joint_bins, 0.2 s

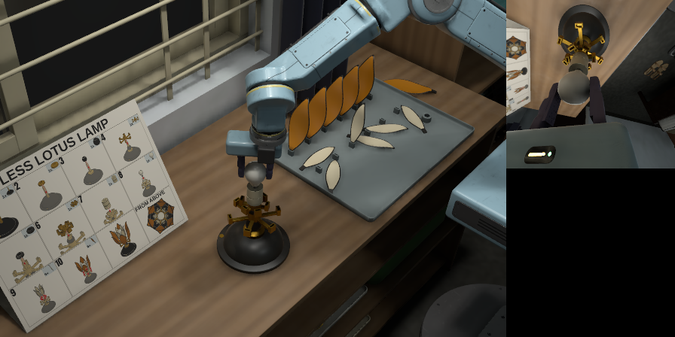R joints -37 53 26 75 -43 68 -79, 448 488 224, 0 1 -100, -79 -62 0, 42. Torso joints 532. Base. Camera -198 1240 1139, 50 -55 -67, -73 -68 2

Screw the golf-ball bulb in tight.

117 128 112 122 145 129 200 117 128 128 128 128
